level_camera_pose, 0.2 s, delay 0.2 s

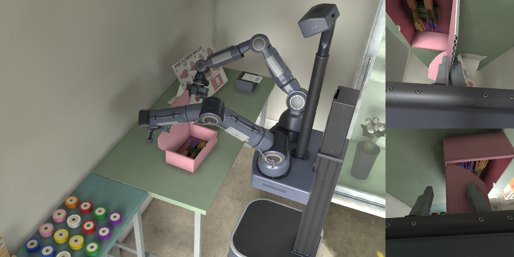R 12 1240 1769, -22 84 -49, 89 -3 -45, 57. L -111 1206 1556, 35 71 62, -89 3 46, 2. Base. Camera 1408, 1 61 79, 100 -1 0
R503810692478584451589497455057 L472801639535571562411503546002 B500500500

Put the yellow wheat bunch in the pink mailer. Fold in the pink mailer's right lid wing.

R498811684469568433589496455028 L472801639534571562411503545000
